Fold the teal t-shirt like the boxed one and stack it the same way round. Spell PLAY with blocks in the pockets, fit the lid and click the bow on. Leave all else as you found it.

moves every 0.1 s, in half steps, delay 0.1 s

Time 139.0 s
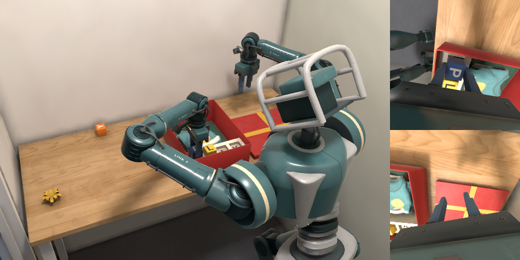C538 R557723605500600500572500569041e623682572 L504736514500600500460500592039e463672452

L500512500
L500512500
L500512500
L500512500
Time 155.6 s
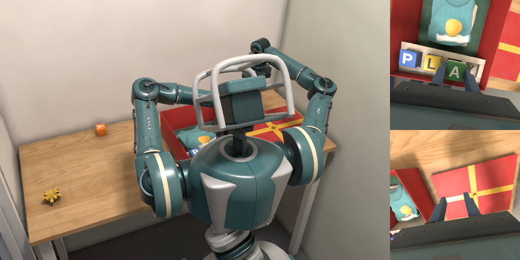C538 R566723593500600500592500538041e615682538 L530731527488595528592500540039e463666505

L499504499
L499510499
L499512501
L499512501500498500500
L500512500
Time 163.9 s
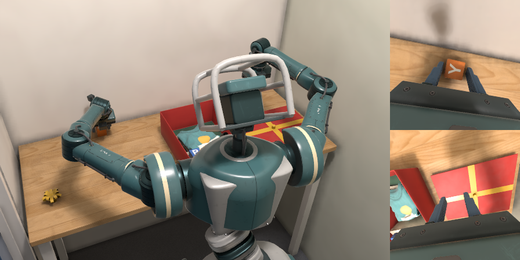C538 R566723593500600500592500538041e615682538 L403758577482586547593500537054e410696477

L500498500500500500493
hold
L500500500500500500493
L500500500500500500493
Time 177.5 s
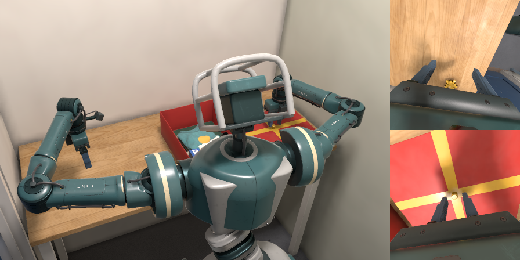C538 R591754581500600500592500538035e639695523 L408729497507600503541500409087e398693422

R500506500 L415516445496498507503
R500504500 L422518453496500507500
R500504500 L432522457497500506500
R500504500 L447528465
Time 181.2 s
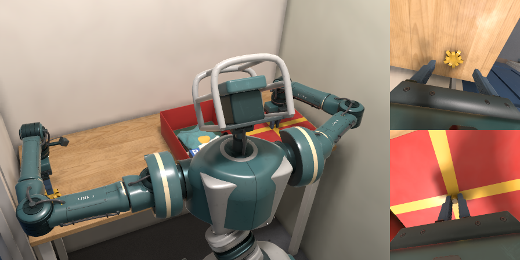C538 R591756581500600500592500538015e638696523 L379742479500600500541500409090e402696408

R500454500 L500506500
R500446500 L500506500
R500434500 L500508500
R499428499 L499510501
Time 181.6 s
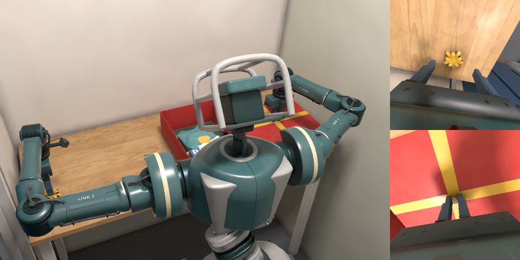C538 R591746581500600500592500538015e639694523 L379743479500600500541500409090e402696408

R500426497 L499510501
R500424500 L499510501
R500426500 L500510500
R494428497500498500500 L500510500
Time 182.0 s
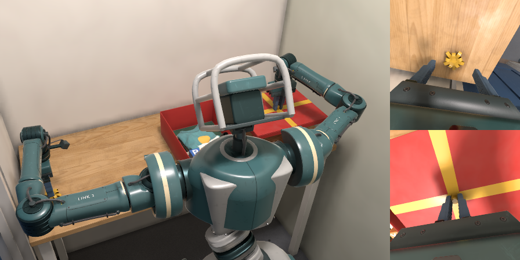C538 R591733581500600500592500538015e638690524 L378745480500600500541500409090e402696408

R476440489500494500500 L500510500
R455454482500490500500 L499508501
R441476476500486500500e478482515 L499510501
R436490473500484500500e478486515 L499510501
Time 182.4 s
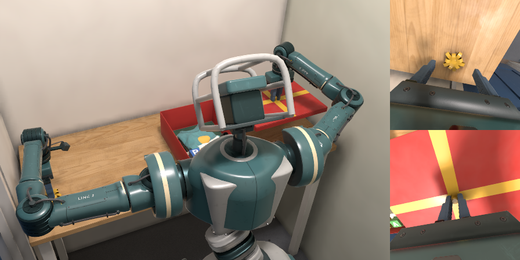C538 R586720579500600500591500542015e635686526 L378747480500600500541500409090e402696408

R436498473500480500500e477490516 L500510500
R441500476500474500500 L500508500
R447502479500472500500 L500510500
R454502480499472501500 L500510500
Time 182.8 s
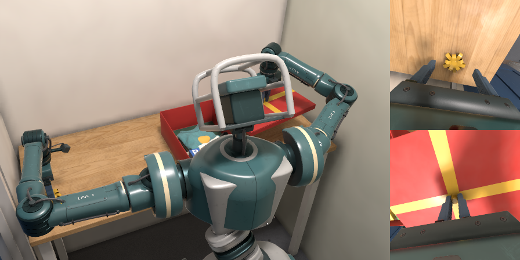C538 R572719573500600500582499557015e630684529 L378749480500600500541500409090e402696408

R459500483499472501500 L500510500
R461500485500472500500 L500508500
R459500483501472499500 L499510501
R459500483500472500500 L499510501
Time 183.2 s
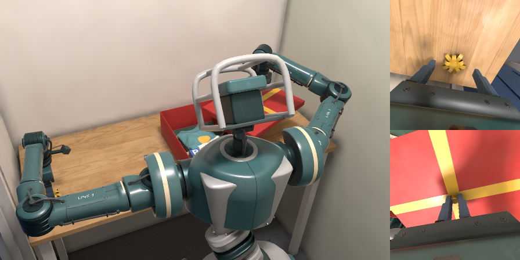C538 R563719570500600500569500572015e626683532 L378751480500600500541500409090e402696408

R461498485500472500500 L501510501
R461498485500472500500 L501508501
R459500483500472500500 L500510500
R458500482500472500500 L499510501
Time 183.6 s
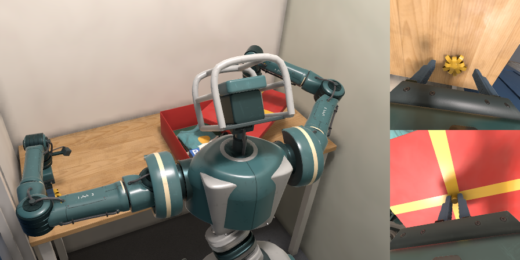C538 R554719567500600500553500585015e621683535 L378753480500600500541500409090e401696409

R459500483500472500500 L500510500
R459500483500472500500 L500508500
R461500485501472501500 L500510500
R462500483501474501500 L500510500
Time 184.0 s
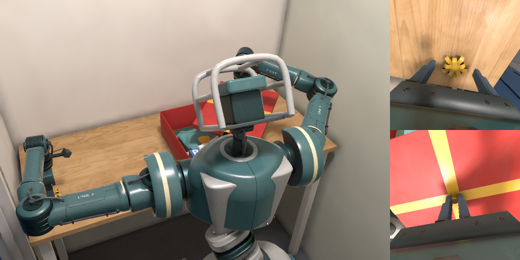C538 R547719564500600500537500593015e615682538 L378755480500600500541500409090e401696409

R459500483500472500500 L500510500
R459500483500472500500e467488509 L500508500
R461498485500472500500e469488508 L499510501
R462498483500472500500 L500510500
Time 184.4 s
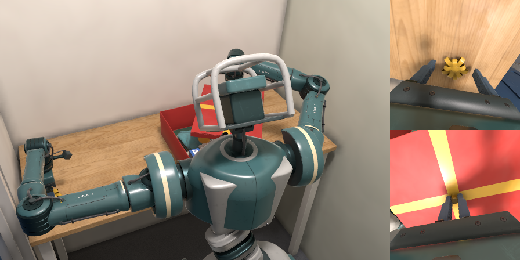C538 R538719560500600500517500598015e609682540 L378757480500600500541500409090e401696409

R459500483500472500500 L500510500
R459500483500472500500 L500508500
R461500485500472500500 L500508500
R461500485500472500500 L500510500
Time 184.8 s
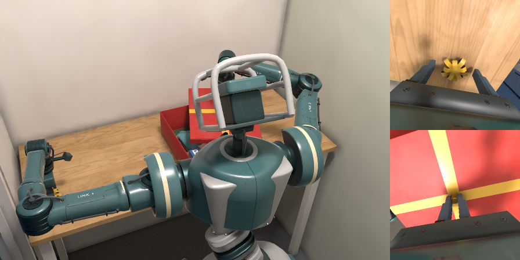C538 R530719557500600500497500600015e602681542 L378759480500600500541500409090e401697409

R459500483501474501500 L500510500
R459500483501474501500 L500510500
R464500485500474500500 L500508500
R465502486500476500500 L500508500
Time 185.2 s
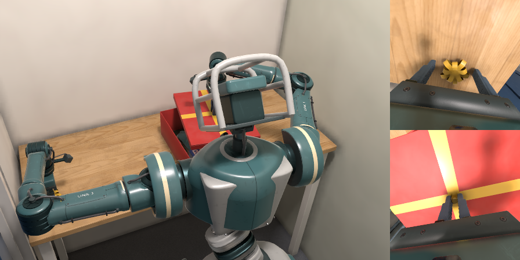C538 R521719553499600500475499597015e595681543 L378761480500600500541500409090e401697409

R468504486500480500500 L500508500
R472506488500484500500 L499506499
R475512491500488500500 L499504499
R479518492 L500504500
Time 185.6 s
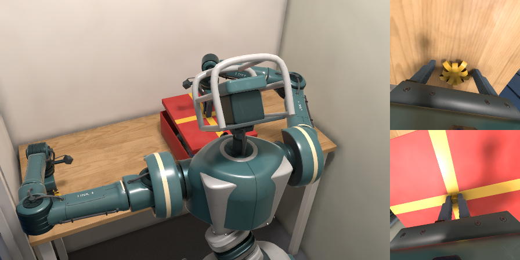C538 R515720551500600500462500592015e588681544 L378762480500600500541500409090e401697410

R485518493500498500500
R490514495 L500502500
hold
hold
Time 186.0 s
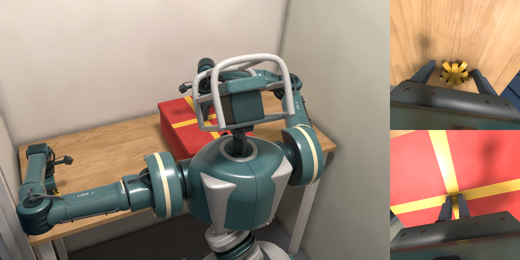C538 R512724550500600500460500592015e585682544 L378763480500600500541500409090e401697410

hold
R501500501
R501502504
R503506506
R503508506
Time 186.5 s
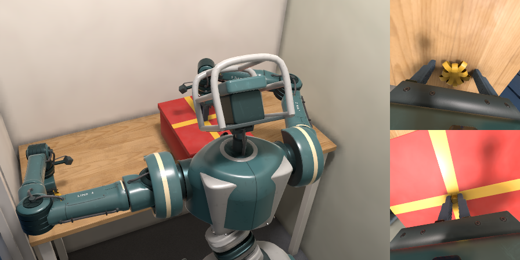C538 R512724550500600500460500592015e585682544 L378763480500600500541500409090e401697410

R503508503
R501506501
R500506500
R500504500
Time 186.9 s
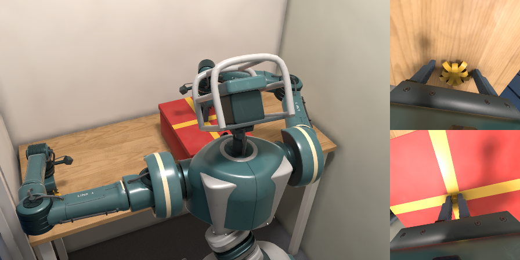C538 R512725551500600500460500592015e586683544 L378763480500600500541500409090e401697410

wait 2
R500500500
R500504500
R500506500
R500506500
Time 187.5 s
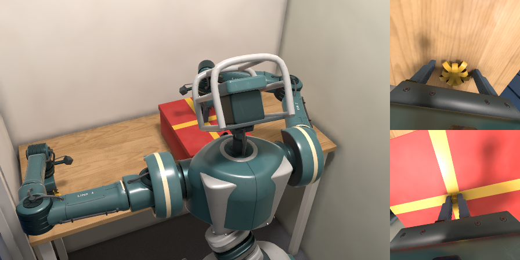C538 R512726551500600500460500592015e586684544 L378763480500600500541500409090e401697410

R500506500
R500506500
R501506501
R501506501
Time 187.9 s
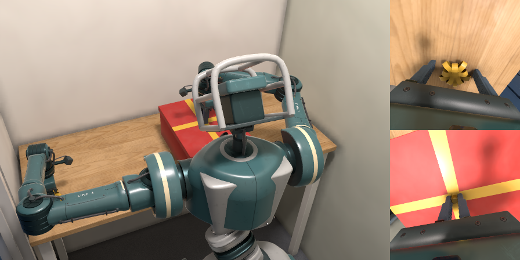C538 R512728551500600500460500592015e586685544 L378763480500600500541500409090e401697410

R500508500
R500508500
R500506500
R500506500
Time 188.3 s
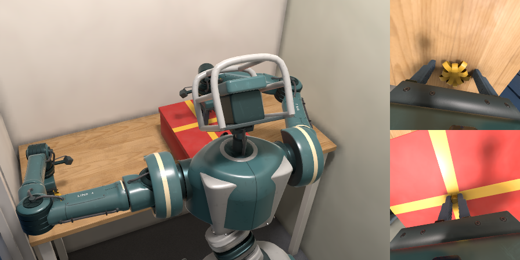C538 R512729551500600500460500592015e586685545 L378763480500600500541500409090e401697410

R500506500
R500506500
R500506500
R500508500
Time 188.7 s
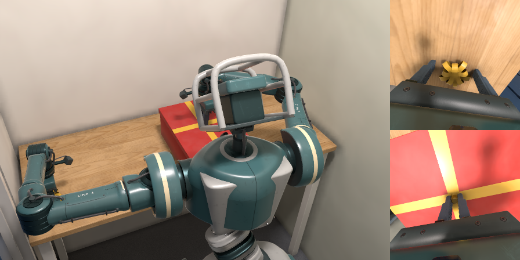C538 R512731551500600500460500592015e587686545 L378763480500600500541500409090e401697410

R500508500
R500506500
R500506500
R500506500
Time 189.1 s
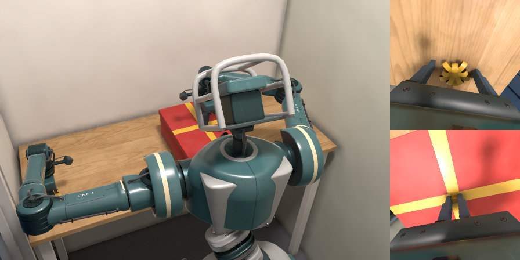C538 R512732551500600500460500592015e587687545 L378763480500600500541500409090e401697410

R500508500
R500508500
R500500500500500500500
hold
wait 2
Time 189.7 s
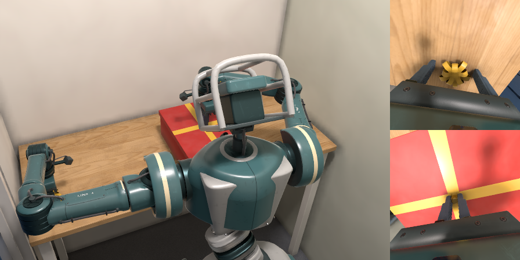C538 R512733551500600500460500592015e587687545 L378763480500600500541500409090e401697410

hold
hold
R500502500
hold
R500504500
R500506500
hold
R500508500
R500510500
hold
R499512501
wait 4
R500506500501500501507 L501500501500500500497
R500502500501498501521 L503500503
R500500500 L500500503500500500497
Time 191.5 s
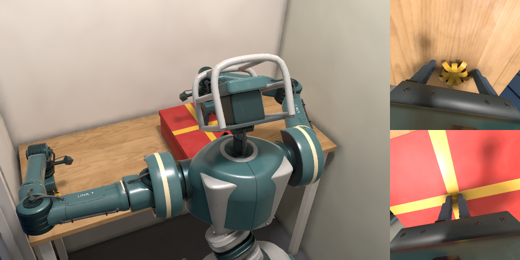C538 R512733551500600500460500592015e587687545 L378763480500600500541500409087e401697409

R500500500500500500500
L500500500500500500497
hold
L500500500500500500497
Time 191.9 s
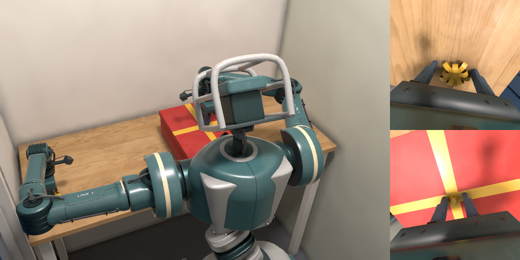C538 R512733551500600500460500592036e587687545 L378763480500600500541500409081e401697410

hold
L500500500500500500497
hold
L500500500500500500497
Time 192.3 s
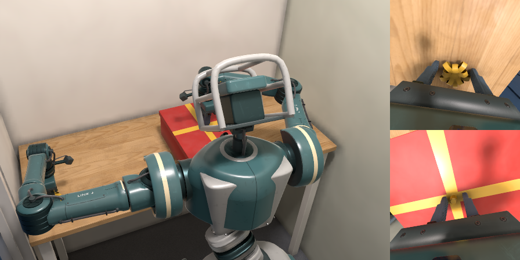C538 R512733551499600500460500592036e587687545 L378763480500600500541500409075e401697410

hold
L500500500500500500497
hold
L500500500500500500497
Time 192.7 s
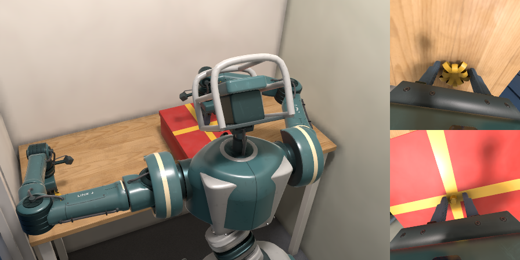C538 R512733551499600500460500592036e587687545 L378763480500600500541500409069e401697410

R500500500
R500490500 L500500500500500500497
R500476500
R500460500
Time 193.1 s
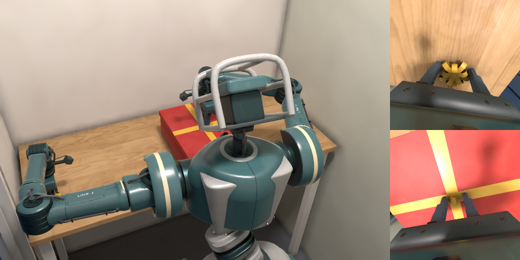C538 R512732551499600500460500592036e587687545 L378763480500600500541500409067e401697410

R504450502500502500500
R517452512500514500500
R528458523500526500503
R537476531500534500500
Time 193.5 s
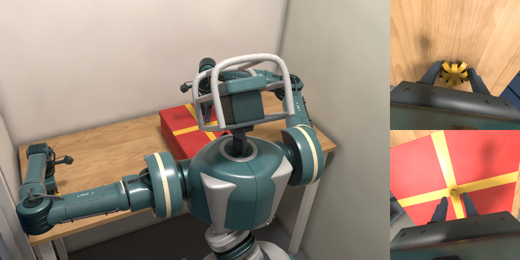C538 R514723552499600500463499593036e587682544 L378763480500600500541500409067e401697410

R539492532500538500500
R541502535500538500500
R540502536500538500503
R539502535500538500500
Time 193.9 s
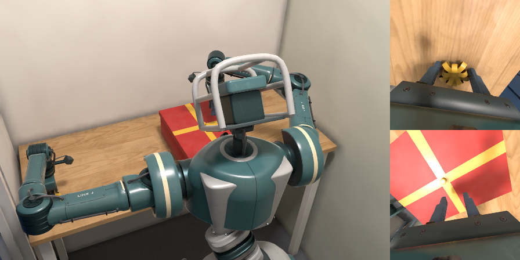C538 R522720559499600500488499599039e593681543 L378763480500600500541500409067e401697410

R540502534500538500500
R541502535500536500500
R541502535500538500503
R540504534500538500500
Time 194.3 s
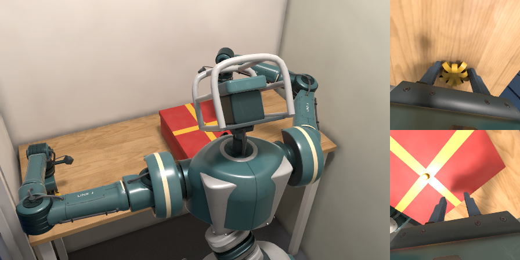C538 R530720566499600501515499599042e600682542 L378763480500600500541500409067e401697410

R539504532500536500500
R539502535500536500500
R540502536500538500503
R541502535500538500500
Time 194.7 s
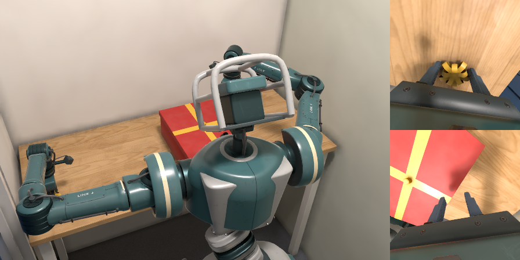C538 R537721572499600501538500592045e605683541 L378763480500600500541500409067e401697410

R540502534499536501500
R539504535499536501500
R540508536500536500504
R544516541500538500500
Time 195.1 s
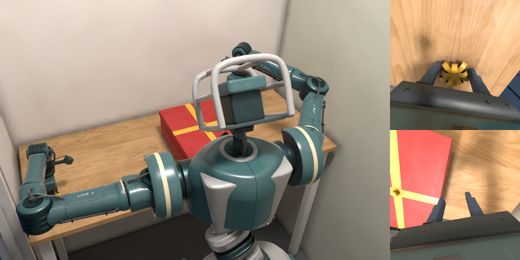C538 R547721580499600500564500577048e609683540 L378763480500600500541500409067e401697410

R544522544500538500504
R545532548500538500500
R547536549500536500500
R544536546500532500500
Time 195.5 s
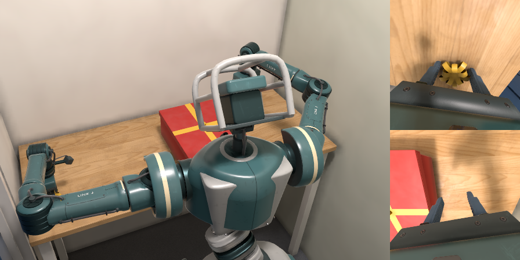C538 R556726589499600500583500556056e611685540 L378763480500600500541500409067e401697410

R538532541500530500503
R532526533500524500500
R526522528500520500500
R518516522501516499500
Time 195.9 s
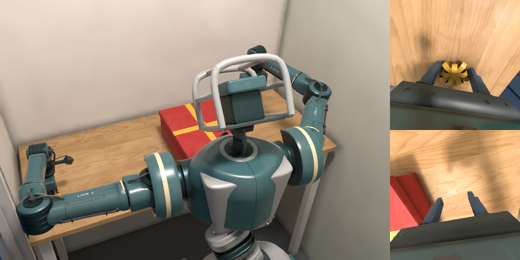C538 R564733597499600500593501538059e612688540 L378763480500600500541500409067e401697410

R512510516501510499500
R507506507500506500500
hold
hold
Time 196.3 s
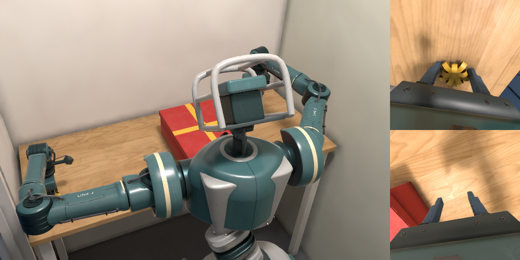C538 R568735600500600500596500530059e611689540 L378763480500600500541500409067e401697410

hold
L500500500500500500507
hold
hold
hold
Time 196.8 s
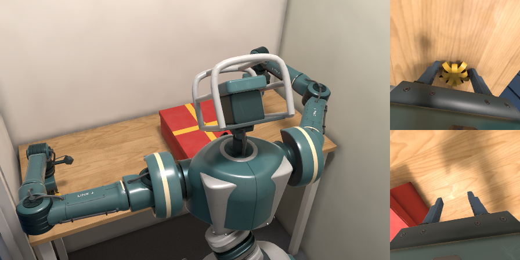C538 R568735600500600500596500529059e612689540 L378763480500600500541500409074e401697410

L500498500
L500494500
L500490500
L500488500
L501490499
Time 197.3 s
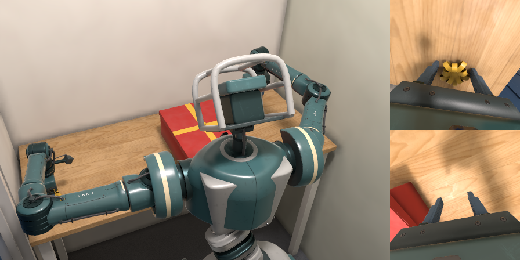C538 R568735600500600500596500529059e612689540 L378762481500600500541500409074e401697409

L501494499
L500496500
hold
hold
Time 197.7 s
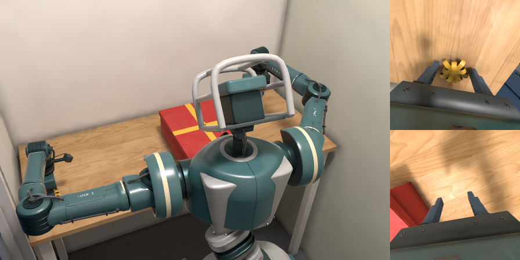C538 R568735600500600500596500529059e612689540 L378760480500600500541500409074e401696409

L500500500500500500495
hold
L500500500500500500495
hold
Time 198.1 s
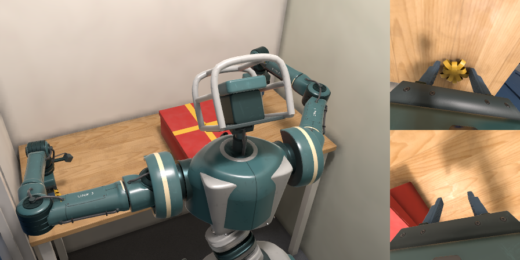C538 R568735600500600500596500529059e612689540 L378760480500600500541500409069e401696409

L500500500500500500495
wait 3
L501488501
L503472503
L504454504
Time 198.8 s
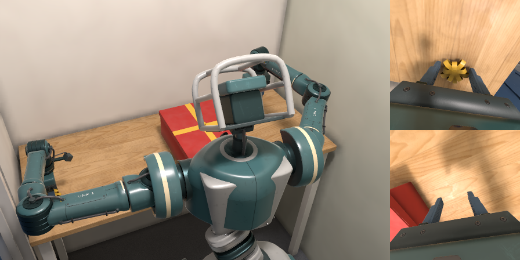C538 R568735600500600500596500529059e612689540 L378759480500600500541500409066e401696409

L507442504
L512426510
L522418518
L537424528
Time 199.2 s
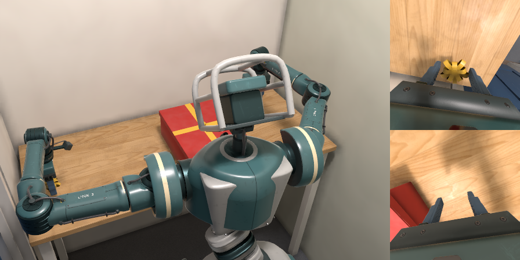C538 R568735600500600500596500529059e612689540 L380745482500600501541500409066e401696409

L554436537
L567452544
L574464549499502499500
L575470550
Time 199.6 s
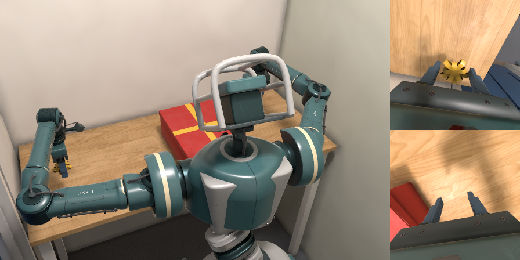C538 R568735600500600500596500529059e612689540 L392733490500600500541500409066e399695416

L575472550500500500500
L575470550
L576470552e497478564
L576470552
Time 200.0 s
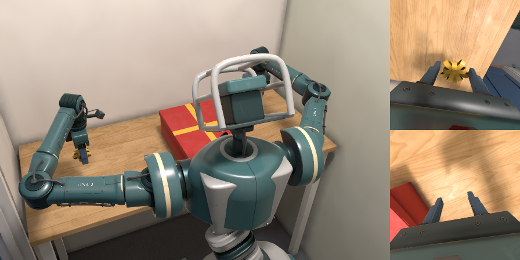C538 R568735600500600500596500529059e612689540 L408727500500600500541500409066e398693427

L575470550
L576474549
L578474550
L578478547500502500500
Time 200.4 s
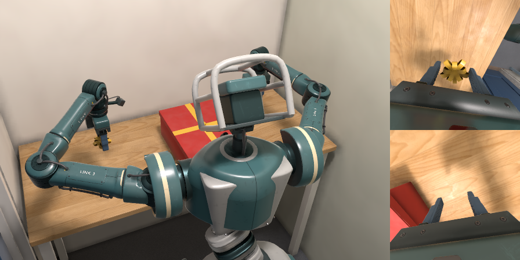C538 R568735600500600500596500529059e612689540 L422721509500600500541500409066e398688442

L581484545
L585490543
L587494542501500499500e526478571
L587496542
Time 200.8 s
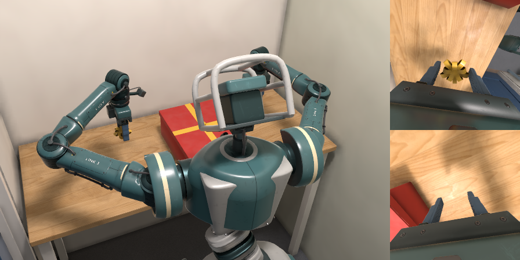C538 R568735600500600500596500529059e612689540 L441718519500600499540500408066e402685457

L585496541
L588498541
L588500541
L587500539
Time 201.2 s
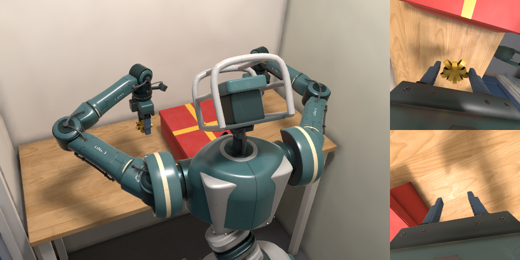C538 R568735600500600500596500529059e612689540 L459717528500600500540500408066e409681472

L587498539
L587498539e558482561
L587498539
L587498539
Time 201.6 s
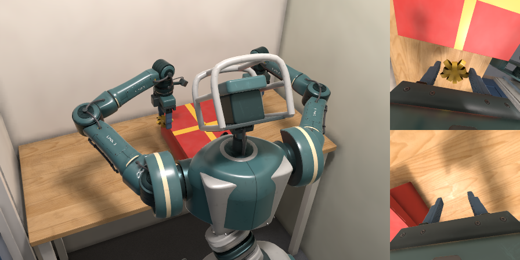C538 R568735600500600500596500529059e612689540 L477717536500600500540500408066e420678486

L587498539
L585500541
L584500539
L577504535
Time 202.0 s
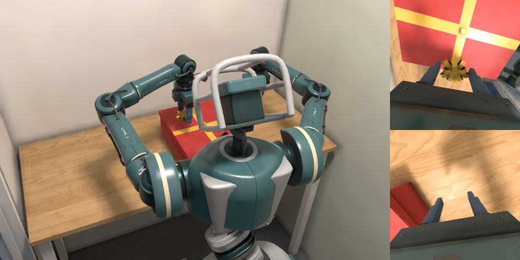C538 R568735600500600500596500529059e612689540 L496717544500600500540500408066e435676498

L569508529
L555518523
L541522517
L527522511
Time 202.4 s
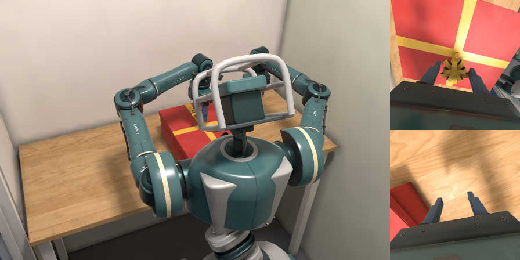C538 R568735600500600500596500529059e612689540 L508718549500600500540500408066e449676504

L518518508
hold
hold
L500500500
